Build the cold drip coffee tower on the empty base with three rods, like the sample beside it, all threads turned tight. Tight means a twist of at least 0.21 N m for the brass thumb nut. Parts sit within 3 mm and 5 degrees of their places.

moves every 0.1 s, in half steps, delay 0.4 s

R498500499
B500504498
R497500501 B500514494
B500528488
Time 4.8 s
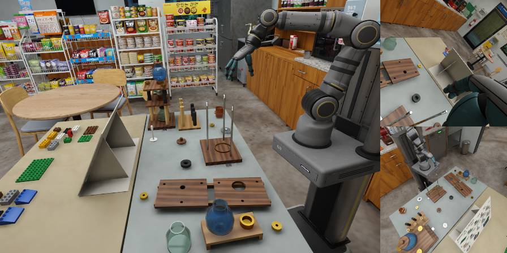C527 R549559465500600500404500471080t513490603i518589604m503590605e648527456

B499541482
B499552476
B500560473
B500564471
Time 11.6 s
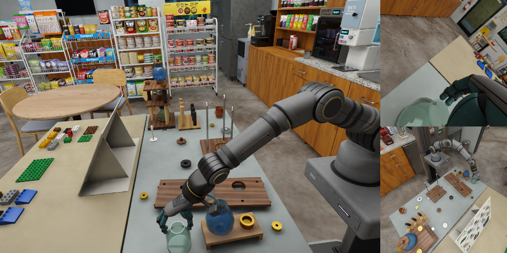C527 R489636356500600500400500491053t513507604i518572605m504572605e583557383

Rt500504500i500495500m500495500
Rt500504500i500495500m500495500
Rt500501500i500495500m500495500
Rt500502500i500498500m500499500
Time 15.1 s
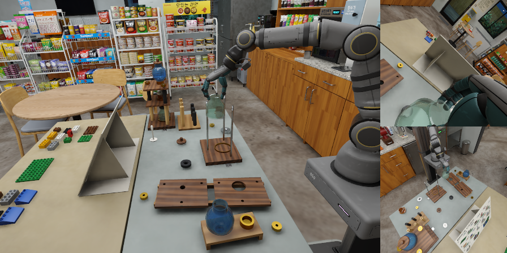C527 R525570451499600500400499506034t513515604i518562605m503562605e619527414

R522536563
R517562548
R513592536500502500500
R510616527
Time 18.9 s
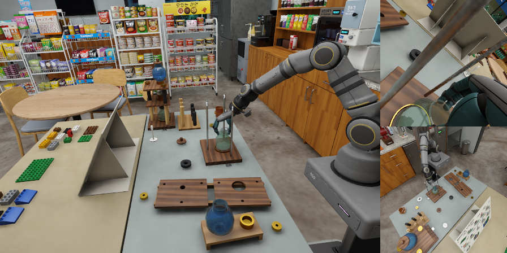C527 R535629477499600499400499510034t513515604i518562605m503562605e612540436

hold
hold
R500500500
hold
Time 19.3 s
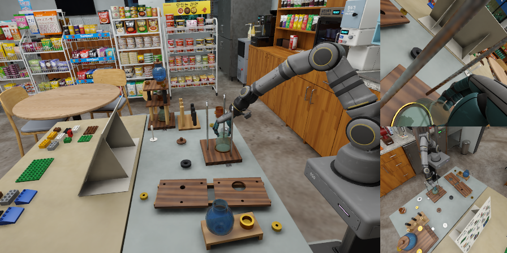C527 R535631477499600500400499510034t513515604i518562605m503562605e612540437

hold
Rt501516497i499490498m501494499
Rt500505500i500496500m500498500
Rt500499500i500501500m500501500
Rt500499500i500501500m500501500
Rt500499500i500502500m500502500
Rt500498500i500502500m500503500
Rt500495500i500506500m500506500
Rt500490500i500511500m500511500
R498500499t500490500i500511500m500510500
hold
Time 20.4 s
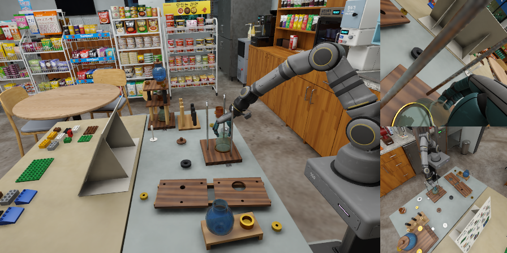C527 R535631477499600500400499510039t512512605i518564606m503565605e612540437

Rt500497500
hold
R500496500
R500476500
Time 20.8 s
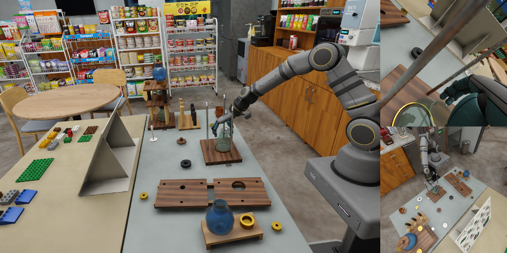C527 R535631477499600500400499510060t512503605i518576606m503575605e612540437

R500452500
R500418500
R500392500
R498370499
R498362499
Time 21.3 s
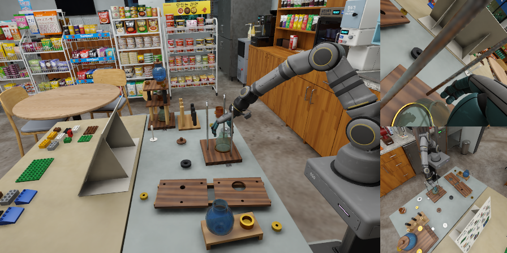C527 R535630477499600499400499510062t512502605i518576606m503576605e613539436

R498358499
R497364497
R493378495500504500500
R484398490
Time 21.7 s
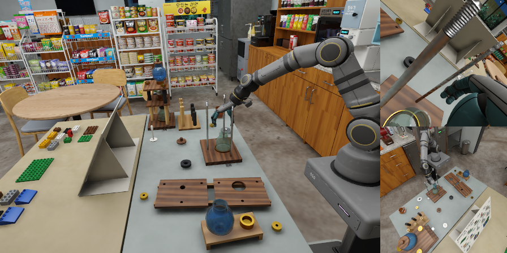C527 R535615477499600500400499510062t512502605i518576606m503576605e615535430

R472416484500508500500
R457432477500512500500
R444456467500516500500
R435480462500518500500
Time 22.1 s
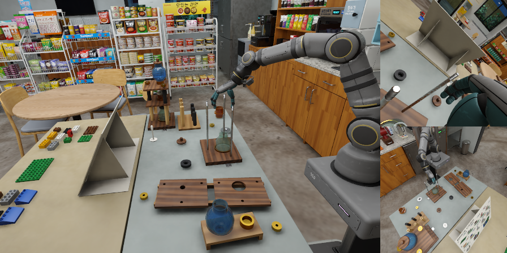C527 R534591476499600500401499511062t512502605i518576606m503576605e617530423

R437508463500518500500
R440532466500518500500
R442560467500516500500
R442586467500516500500
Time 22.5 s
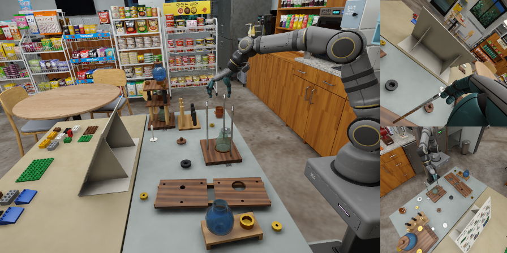C527 R528580472499600500402499517062t512502605i518576606m503576605e614531421

R440606466500516500500
R440620464500516500500
R440624464500518500500
R440626464500518500500
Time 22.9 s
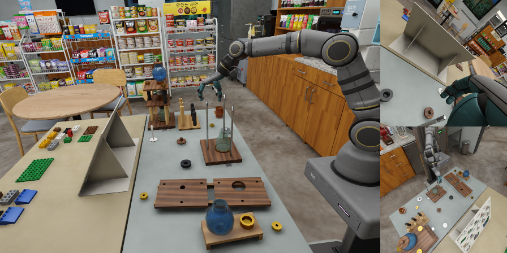C527 R519584468500600500403500526062t512502605i518576606m503576605e610532420

R440626464502518501500
R440626466502516501500
R442626467502516501500
R444620467500516500500
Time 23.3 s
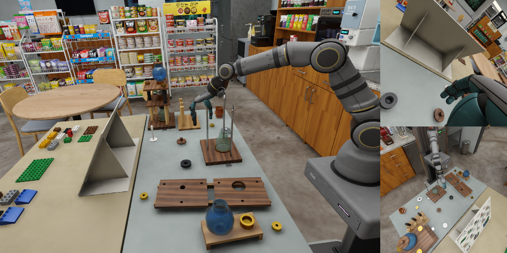C527 R508605461500600499407500536062t512502605i518576606m503576605e599539419

R451606470500514500500
R458590475500512500500
R469568481502508501500
R477548486502506501500
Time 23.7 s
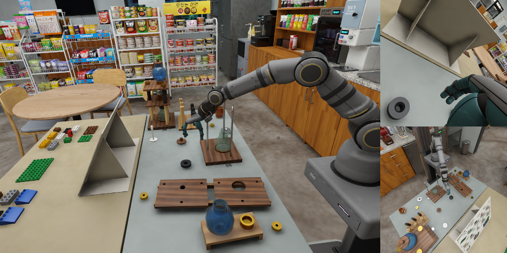C527 R498626456500600500411500545062t512502605i518576606m503576605e587549416

R488528492
hold
R498504499
hold
